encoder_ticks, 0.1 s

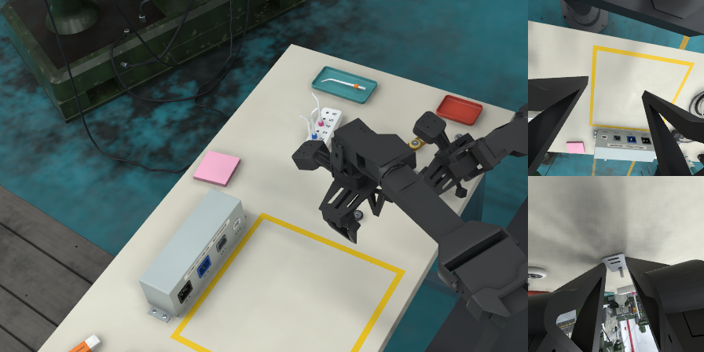R joints 73 62 34 -41 79 85, 362 81 15, 65 -7 -76, 10 99 -1, 24. L joints 23 -12 104 0 90 22, 322 357 199, -5 1 -100, 2 100 1, 66. Camera -187 1077 1352, 46 -47 -75, -80 -59 -13
2882,2751,2433,1583,2947,3018,24,2310,1913,3236,2053,3078,2297,66

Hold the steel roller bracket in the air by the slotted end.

2882,2751,2429,1589,2957,3010,14,2310,1913,3236,2053,3078,2297,66
